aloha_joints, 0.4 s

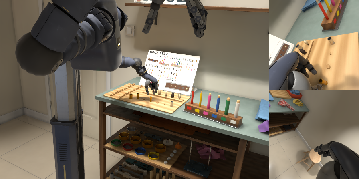R joints -49 80 105 116 98 -107 17, 316 -469 582, 0 0 -100, 100 0 0, 96, tips 15 -12 123, 21 106 124, 4 106 125, -13 107 122, -28 104 102. L joints -41 24 36 108 48 -47 -12, 269 510 71, 0 -1 -100, -97 -24 0, 14, tips 15 -27 125, 15 -67 126, 6 -43 74, -10 -40 66, -21 -39 59. Torso joints 851. Base. Camera 282 -1073 643, -7 94 -33, 100 9 3
[-0.717, 0.418, 0.635, 1.891, 0.830, -0.825, -0.214, 0.14, 0.015, -0.027, 0.125, 0.015, -0.067, 0.126, 0.006, -0.043, 0.074, -0.010, -0.040, 0.066, -0.021, -0.039, 0.059, -0.852, 1.393, 1.825, 2.031, 1.709, -1.868, 0.304, 1.00, 0.015, -0.012, 0.123, 0.021, 0.106, 0.124, 0.004, 0.106, 0.125, -0.013, 0.107, 0.122, -0.028, 0.104, 0.102, 0.851, 0.000, 0.000, 0.000]

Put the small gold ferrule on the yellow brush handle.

[-0.704, 0.413, 0.611, 1.848, 0.830, -0.791, -0.239, 0.04, 0.015, -0.032, 0.123, 0.016, -0.061, 0.124, 0.006, -0.043, 0.073, -0.010, -0.040, 0.064, -0.021, -0.039, 0.058, -0.852, 1.393, 1.824, 2.031, 1.709, -1.868, 0.304, 1.00, 0.015, -0.012, 0.123, 0.021, 0.106, 0.124, 0.004, 0.106, 0.125, -0.013, 0.107, 0.122, -0.028, 0.104, 0.102, 0.851, 0.000, 0.000, 0.000]
